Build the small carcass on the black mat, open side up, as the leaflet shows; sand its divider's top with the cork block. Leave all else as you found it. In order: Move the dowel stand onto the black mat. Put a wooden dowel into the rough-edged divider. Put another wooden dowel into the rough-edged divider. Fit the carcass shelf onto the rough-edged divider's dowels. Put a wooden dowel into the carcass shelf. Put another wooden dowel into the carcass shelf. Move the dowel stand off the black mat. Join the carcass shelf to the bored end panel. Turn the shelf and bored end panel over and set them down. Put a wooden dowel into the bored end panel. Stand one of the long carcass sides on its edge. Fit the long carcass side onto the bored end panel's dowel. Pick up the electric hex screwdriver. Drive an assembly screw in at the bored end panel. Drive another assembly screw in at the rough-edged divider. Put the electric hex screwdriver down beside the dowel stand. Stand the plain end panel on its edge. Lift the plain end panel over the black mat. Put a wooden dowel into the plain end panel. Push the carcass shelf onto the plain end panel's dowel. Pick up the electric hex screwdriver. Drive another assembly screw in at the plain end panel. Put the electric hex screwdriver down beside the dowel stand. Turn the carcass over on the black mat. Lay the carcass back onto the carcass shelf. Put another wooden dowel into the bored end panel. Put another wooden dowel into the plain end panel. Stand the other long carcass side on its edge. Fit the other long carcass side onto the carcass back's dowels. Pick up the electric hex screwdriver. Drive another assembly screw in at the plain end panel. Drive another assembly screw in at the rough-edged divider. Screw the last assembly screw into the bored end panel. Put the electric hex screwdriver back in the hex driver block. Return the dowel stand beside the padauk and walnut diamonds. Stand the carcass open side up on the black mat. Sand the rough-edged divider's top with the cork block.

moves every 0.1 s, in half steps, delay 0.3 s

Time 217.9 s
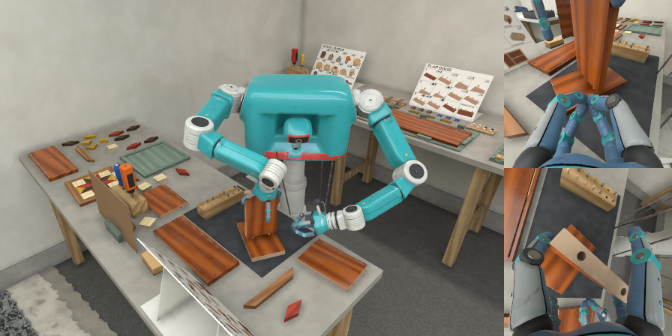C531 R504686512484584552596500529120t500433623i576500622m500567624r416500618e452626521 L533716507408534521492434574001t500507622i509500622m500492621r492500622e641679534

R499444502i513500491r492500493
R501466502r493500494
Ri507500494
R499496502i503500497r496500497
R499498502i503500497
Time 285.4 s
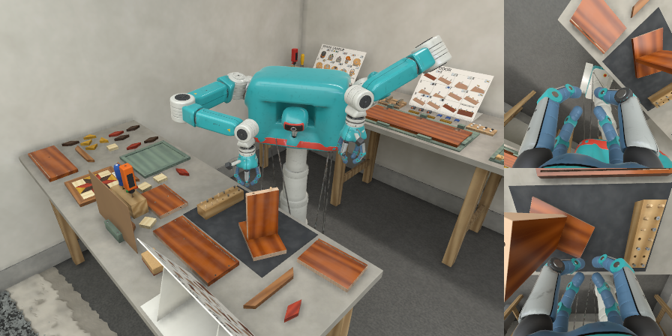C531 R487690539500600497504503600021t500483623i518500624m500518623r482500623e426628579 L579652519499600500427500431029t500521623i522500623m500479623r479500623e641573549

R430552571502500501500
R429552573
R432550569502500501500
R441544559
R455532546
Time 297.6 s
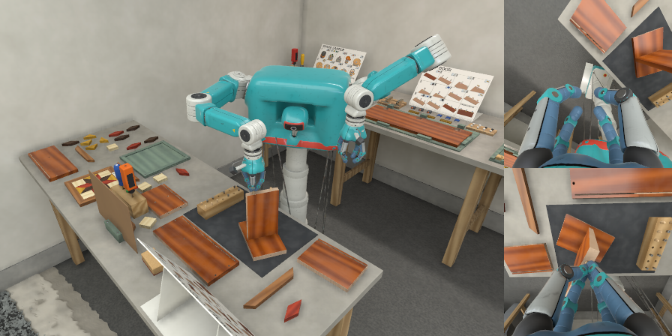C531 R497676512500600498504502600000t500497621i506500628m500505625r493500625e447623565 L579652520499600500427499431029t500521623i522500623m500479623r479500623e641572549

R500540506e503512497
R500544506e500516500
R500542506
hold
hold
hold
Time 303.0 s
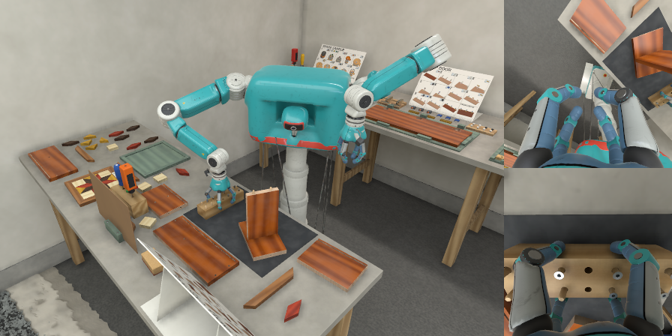C531 R461731565500600500600500497081t500450623i549500623m500544623r457500623e409647606 L579652519499600500427500431029t500521623i522500623m500479623r479500623e641572549

R500430500500498500500i444501474r550501475
R502398492500490500500i444501474m500448474r551501475
R503378488500478500500i444501474r551502475
R504370485500472500500i444502474r550502475
R504372485500468500500i444502474r550502475
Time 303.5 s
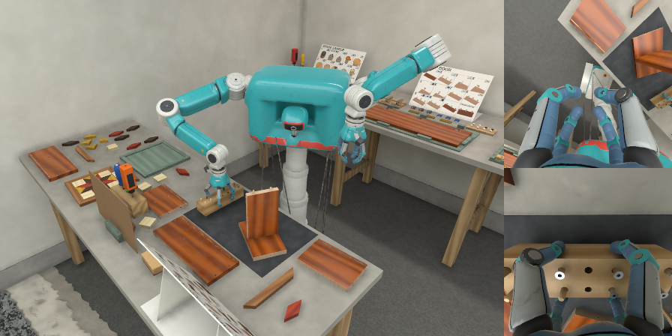C531 R461721565501600500600499498081t500450623i549500623m500544623r457500623e407639606 L579652519499600500427500431029t500521623i522500623m500479623r479500623e641572549

R504374485500466500500i444502474r550502475
R503374482500466500500i444502474r550502475
R503374482500466500500i444502474r550502475
R505372483500466500500i444502474r550502475e509438498
R504374485500468500500i444503474r550503475e514440495
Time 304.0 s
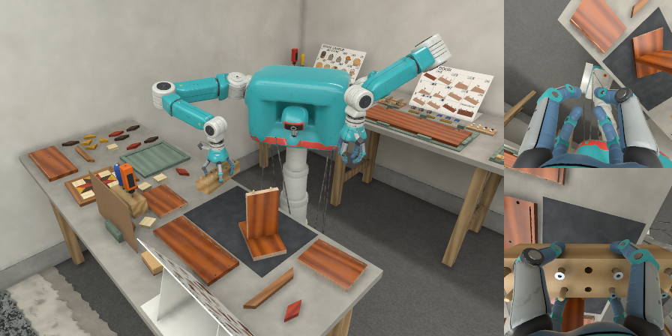C531 R462687561500600500596500527081t500450623i549500623m500544623r457500623e406620606 L579652519499600500427500431029t500521623i522500623m500479623r479500623e641572549

R505376483500468500500i444503474r550503475
R504394486500472500500i444503474r550503475
R503420490500478500500i444503474r550503475
R501454496i444503474r550503475
R502484501500498500500i444503474r550503475
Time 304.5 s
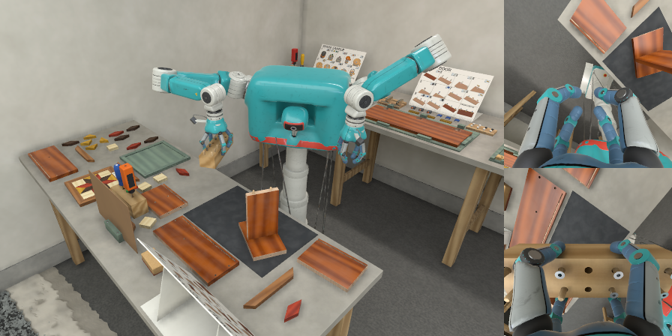C531 R463654556500600500583500556081t500450623i549500623m500544623r457500623e409606605 L579652519499600500427500431029t500521623i522500623m500479623r479500623e641572549

Ri444503473r550503474
Ri444503473r550504474
Ri444504474r550504475
R499494502i444504474r550504475
Ri444504474r550504475 B496500497
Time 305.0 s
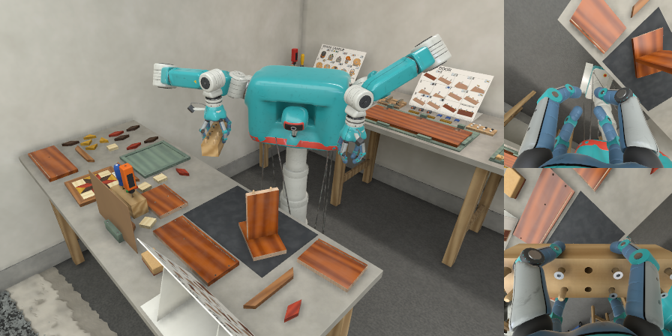C531 R463647555500600500579500562081t500450623i549500623m500544623r457500623e410604604 L579652519499600500427500431029t500521623i522500623m500479623r479500623e641572549

Ri444504474r550504475 B484500487
Rt500537491i444504474r550504475 B470501474
Ri444504474r550504475 B458501464
Ri444504474r550504475 B450500458
R503494505i444504474m499448474r550504475 L501496502 B448499453
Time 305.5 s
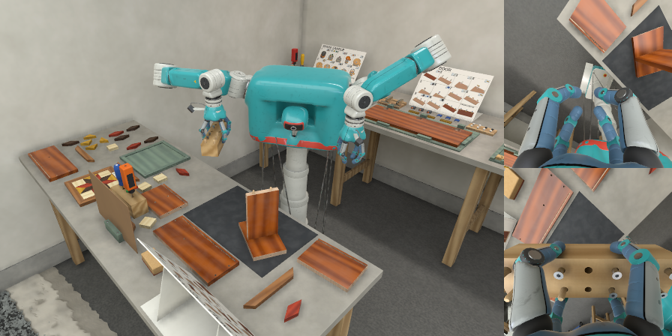C531 R462647560500600501580499559081t500450623i549500623m500544623r457500623e412604616 L577653522500600501426500433029t500521623i522500623m500479623r479500623e640572552

Ri444504474m499449474r550504474 B453498452
Rt500536491i444504474r550504475 L497500497 B463498455
Ri444504474m499448474r550504475 B476497463
Ri444504474m499448474r550504475
Ri444504474m499448474r550504474 L499500496
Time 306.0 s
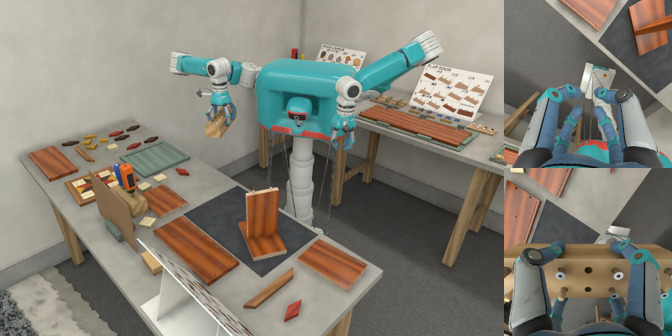C531 R465647597500600500587500550081t500450623i549500623m500544623r457500623e420604655 L575652545499600500418499442029t500521623i522500623m500479623r479500623e640572565

R498498493i444505474m499448474r550505474 L499500496
R504494499i444505474m499449474r550505474
Ri444505474r550505475
Ri444505474m499448474r550505474 L503496505
Ri444505474m499448474r550505475
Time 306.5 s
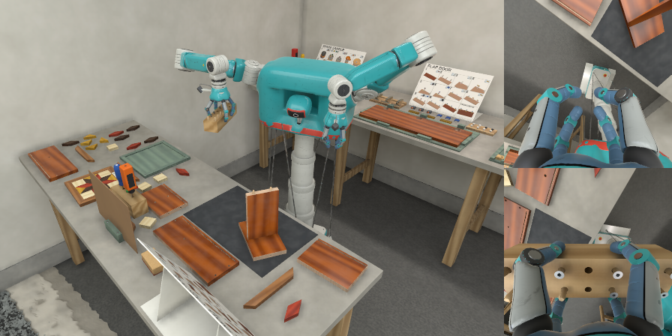C531 R463647604500600500589500545081t500450623i549500623m500544623r457500623e421604663 L570653546500600500415500447029t500521623i522500623m500479623r479500623e637572564

Ri444505474m499448474r550505475
Ri444505474r550505475
Ri444505474m499449475r551505475
R497504505500502500500t500535492i444505474m499449475r550505475 B500500500
R482526506500508500500i444505474m499448474r550505475
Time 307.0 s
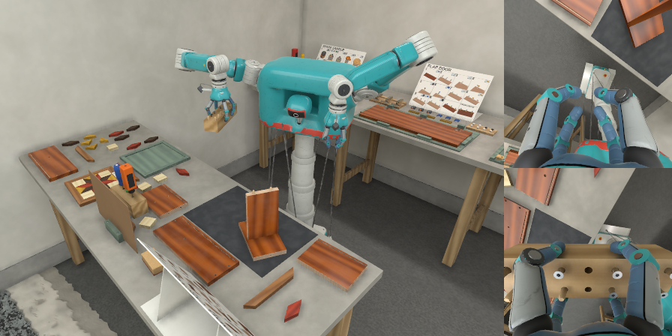C531 R463647604500600500589500545081t500450623i549500623m500544623r457500623e421604663 L570652546499600500415500447029t500521623i522500623m500479623r479500623e637572564

R467552508500514500500i444505474m499448474r550505475
R455574515500518500500i444505474m499448474r551505474
R447586519500522500500i444505474m499449475r551505474
R446590517500524500500i444505474m499449475r551505474
R446590515500522500500i444506474m499449474r551506474
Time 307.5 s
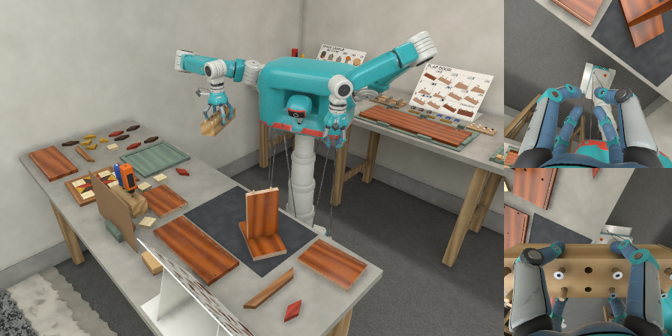C531 R458656605500600500592500538081t500450623i549500623m500544623r457500623e419610668 L570652546499600500415500447029t500521623i522500623m500479623r479500623e636572563

R446590515499522502500i444506474m499448474r550506474
R444590516499524502500i444506474m499448474r550506474e495526526
R446588517500522500500i444506474m499449474r551506474
R448586516500522500500i444506474m499449474r551506474
R453584515499520502500i444506473m499449474r551506474
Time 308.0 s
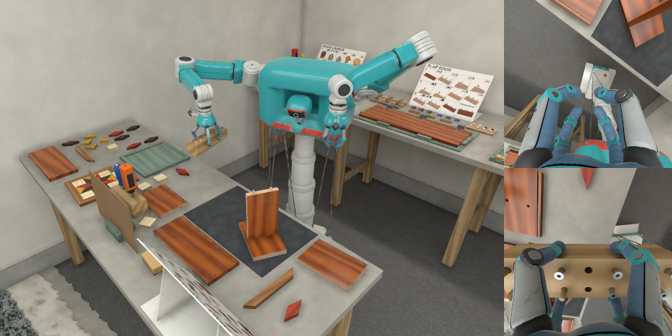C531 R443683609500600500599500517081t500450623i549500623m500544623r457500623e416619677 L570652547499600500415500447029t500521623i522500623m500479623r479500623e637573564

R463574513499516502500t500534492i444506473m499449474r550506474
R484550506i444506473m499449474r550506474
R499528502i444506474m499449475r551506474
R502508501i444506473m499449474r551506473
Ri444506474m499448474r551506474
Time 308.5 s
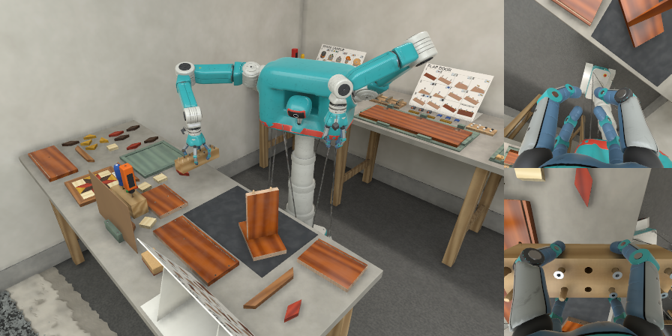C531 R430706613500600500600500499081t500449623i549500623m500544623r457500623e416628679 L570652547499600500415500447029t500521623i522500623m500479623r479500623e637573564

Ri444506474m499448474r551506474
Rt500534493i444506474m499448474r551506474
Ri444506474m499449475r551506474
Ri444506474m499449475r551506474
Ri444507474m499448474r551507474
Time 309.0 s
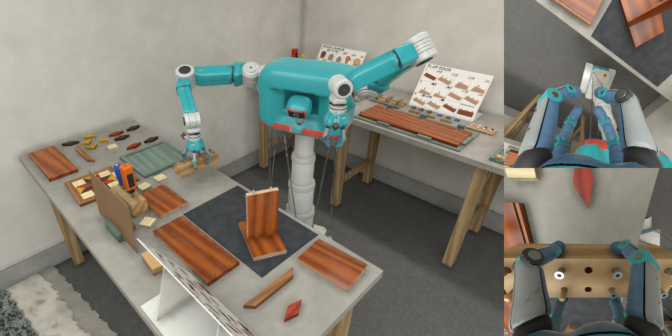C531 R430709613500600500600500499081t500449623i549500623m500544623r457500623e416629679 L570652547499600500415500447029t500521623i522500623m500479623r479500623e637573564

R502492501i444507474m499448474r551507474
Ri444507474m499448474r551507474
Ri444507474m499449474r551507474
Ri444507474m499449474r551507474
R502496501t500533493i444507474m499449474r551507474
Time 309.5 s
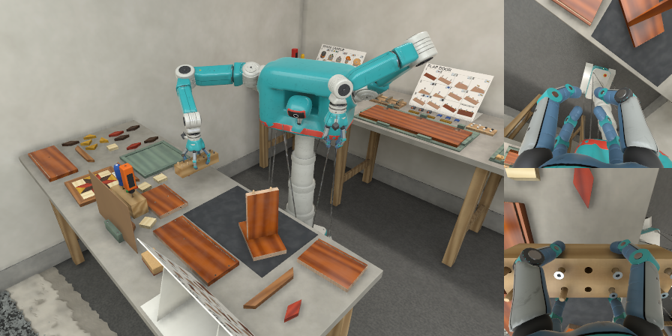C531 R430709613500600500600500499081t500449623i549500623m500544623r457500623e416629679 L570652547499600500415500447029t500521623i522500623m500479623r479500623e637573564

R502508499i444507474m499448474r551507474
R503524497i444507474m499448474r551507474
R503542495498500499500i444507474m499449474r551507473
R503552495i444507474m499449474r551507473
R503556497i444507473m499449474r551507473
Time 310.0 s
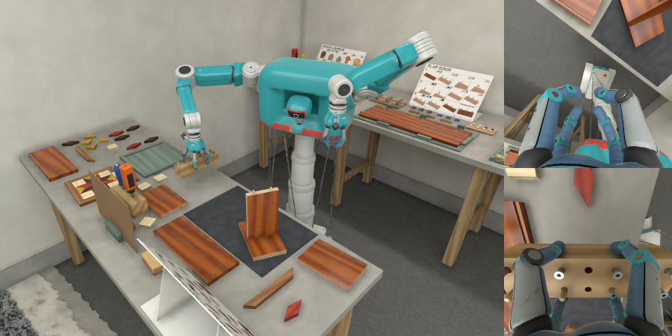C531 R430711612500600500600500499081t500449623i549500623m500544623r457500623e416631678 L570652547499600500415500447029t500521623i522500623m500479623r479500623e637573564

R502552499i444507474m499449474r551507474
R502544501500500500500i444507474m499449475r551507474
R501536502i444507473m499449474r551507473
R501524502i444508474m499448474r551507473
R501512502i445508474m499448474r551508474
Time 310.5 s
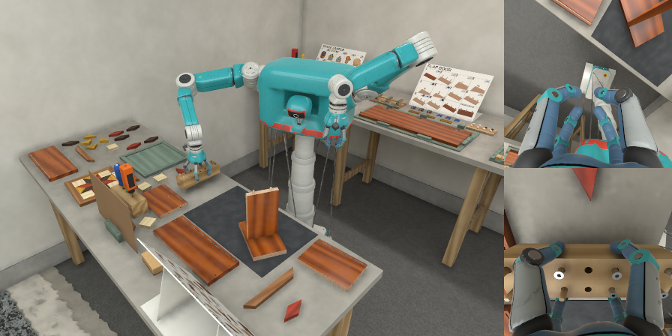C531 R431727611500600499600500499081t500449623i549500623m500544623r457500623e417640674 L570652547499600500415500447029t500521623i522500623m500479623r479500623e637573564

Ri445508474m499448473r551508474
R502504501t500532494i444508474m499448473r551508474
Ri445508474m499449474r551508473
Ri445508474m499448473r551508473
Ri445508474m499448473r551508473
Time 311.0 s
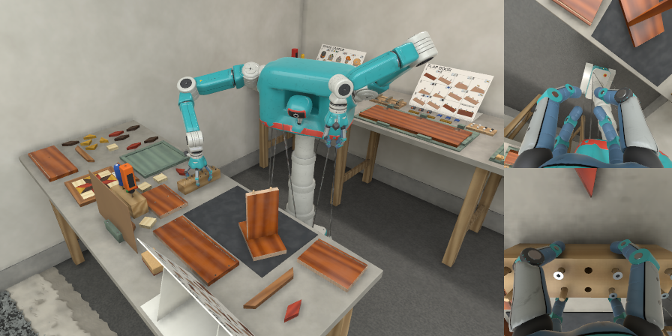C531 R431732611500600499600500499081t500449623i549500623m500544623r457500623e418643673 L570652547499600500415499447029t500521623i522500623m500479623r479500623e637573564

R502500501i445508474m499448474r551508474
Rt500528496i449507479m499454480r547507479e501494498
R502498501t500512500i477503497m499478496r521503496
Rt500499500i500500501m500500501r500500501
Rt500498500i501500500m500502500r498500500
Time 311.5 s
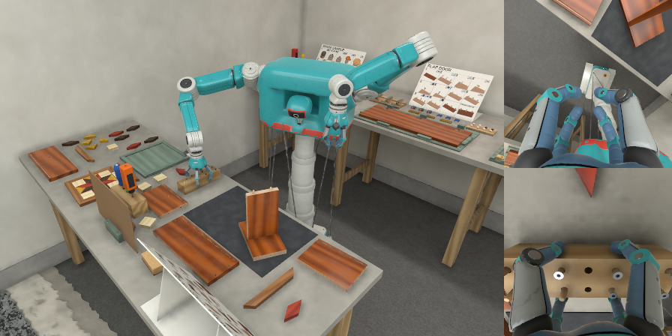C531 R431731611500600499600500499081t500449623i549500623m500544623r457500623e418642673 L570652547499600500415500447029t500521623i522500623m500479623r479500623e637572564

Rt500498500i502500500m500502500r498500500
Rt500497500i503500500m500503500r497500500
Rt500496500i505500500m500508500r490500500
Rm500509499r489500499
Rm500506499r493500499
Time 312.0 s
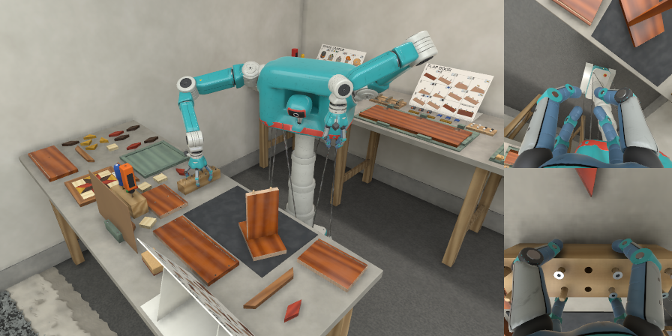C531 R431731611500600499600500499089t500446623i553500623m500548623r453500623e418642673 L570652547499600500415500447029t500521623i522500623m500479623r479500623e636572563

Rt500501500i499500500m500502500r498500500
Rt500503500i498500500r501500500
hold
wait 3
R499466502t500501500 L501512504503484505500t500506500i506500500m500494500r494500500
R501432502 L502528509507466512500t500507500i507500500m500493500r493500500e520522489
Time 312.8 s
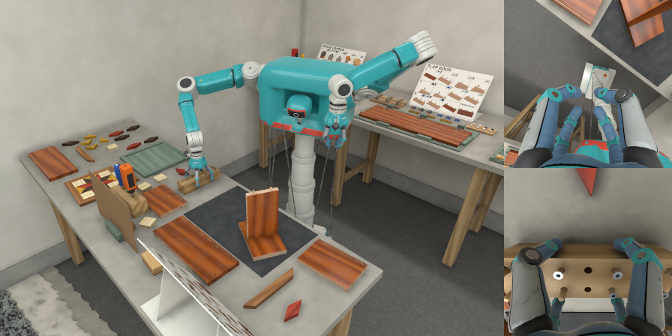C531 R431732611500600499600500499097t500445623i555500623m500555623r445500623e418642673 L570652547499600500415500447029t500521623i522500623m500479623r479500623e637572564

R506402502500506500500 L505542512510452517500e533534486
R512386501500514500500 L507550514511442521500e536534489
R524380502500530500500 L505554514513438522500m500498500e538538487
R534382503500548500500 L501554513513436522500e539546485
R541384502502556501500 L500552506513436522500e534544488
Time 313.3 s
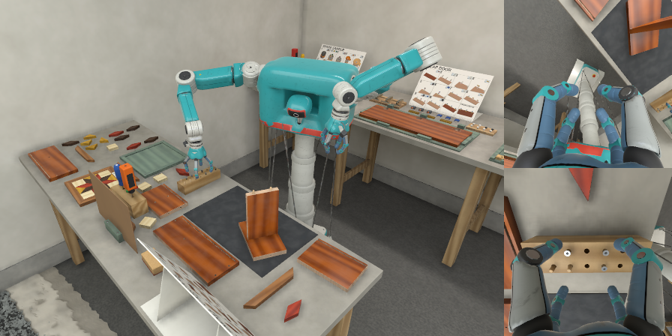C531 R432712611500600499600500494096t500445623i555500623m500555623r445500623e416631677 L570661549487599504439495421042t500528624i528500623m500472623r472500623e642578561

R543384503502556499500 L498548499517438523500e530542489
R541386502501556498500 L495540495530446520500e526550486
R541386502500556500500 L494534490543456517500
R543384503502556501500 L494530484551460517500
R541388502502556501500 L493528480553462518500
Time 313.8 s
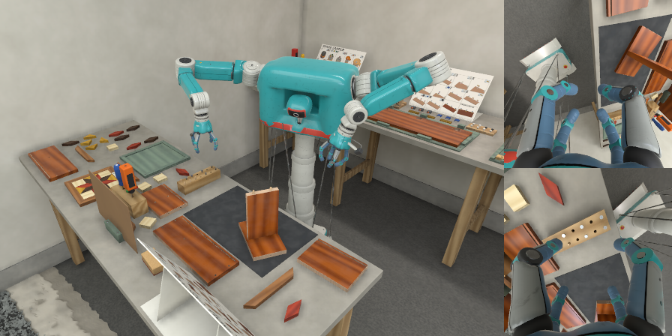C531 R443680612500600499585499447096t500445623i555500623m500555623r445500623e416617679 L569675550464593508492505400043t500528623i529500623m500471623r472500623e651590557

R534406503502548499500 L491528477553464518500
R526426503502536499500 L490528477553462518500
R514458502500520500500e506478493 L488528476553462518500
R506486502 L488526476553462520500
L488526476553462520500
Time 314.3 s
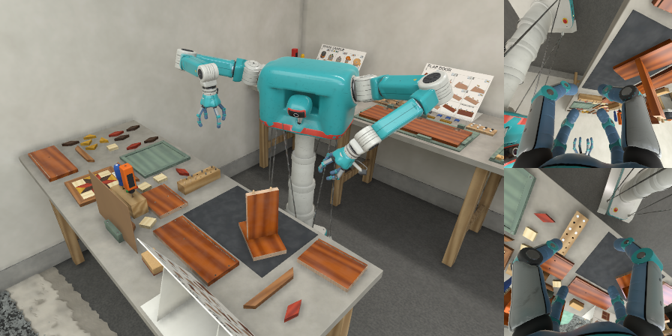C531 R453653612500600500552500414096t500445623i555500623m500555623r445500623e418607676 L566684545442575533523554419043t500528623i529500623m500471623r472500623e654607553

L488528476553462518500
L488528476553462518500
L487528478553462518500
L487528478553462518500
L489526479553462520500
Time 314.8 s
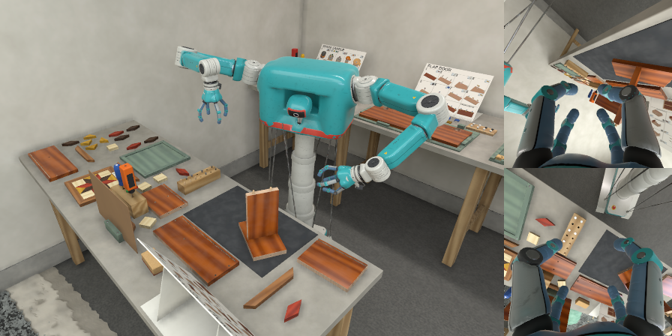C531 R453652612500600500549500413096t500445623i555500623m500555623r445500623e419605676 L562692538418543538532589467043t500528623i529500623m500471623r472500623e655625550

L489528479553460520500
L487528478553462518500
L485526479553462518500
L484526481553462518500
L484526483553462518500
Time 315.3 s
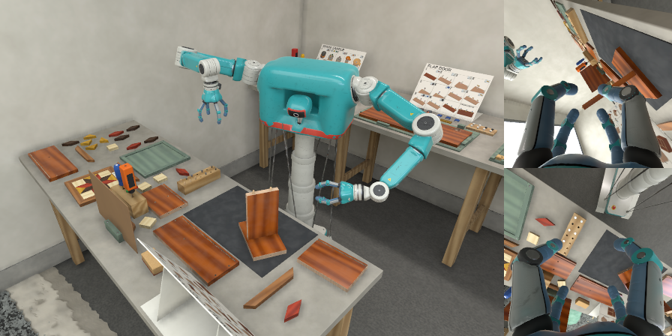C531 R453652612500600500550500413096t500445623i555500623m500555623r445500623e419605676 L558700531402512519517595526043t500528623i529500623m500471623r472500623e655644552

L480524482551462517500
L472524482546464514500
L457528483537468510500
L428532481516478502500
L404534479496486493500e422554496
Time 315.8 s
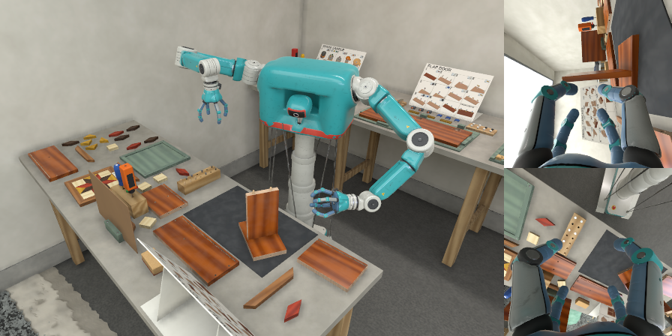C531 R453652612500600500550500413096t500445623i555500623m500555623r445500623e419605676 L552707525401495484486571569043t500528623i529500623m500471623r472500623e654661558

L407528484490492491500
L428520490492494492500
L462508496
L489500501
hold
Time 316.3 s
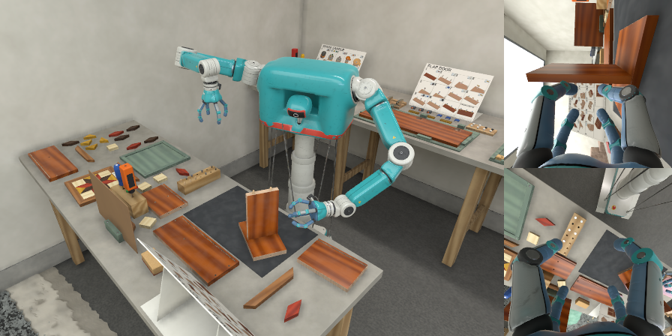C531 R453652612500600500550500413096t500445623i555500623m500555623r445500623e419606676 L530716520404499471479570568043t500528623i529500623m500471623r472500623e637674558

hold
hold
hold
hold
R499500502
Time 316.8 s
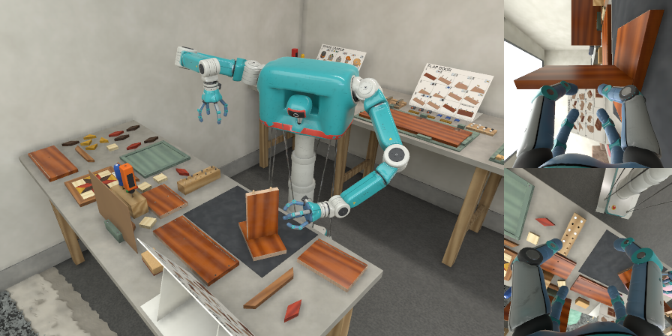C531 R453652612500600500550500413096t500445623i555500623m500555623r445500623e419606676 L529716520404499471479571567043t500528623i529500623m500471623r472500623e635675558

hold
R501498502
hold
hold
L494504507500498500500
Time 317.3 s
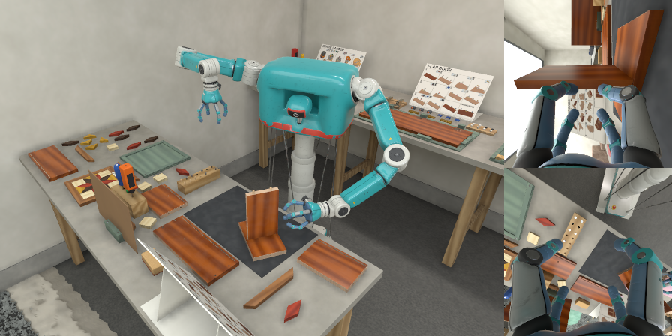C531 R453652612500600500550500413096t500445623i555500623m500555623r445500623e419606676 L529716520404499471479571567043t500528623i529500623m500471623r472500623e636675558

L485510511
L467510506500498500500
L452504496
L441500487
L438498484
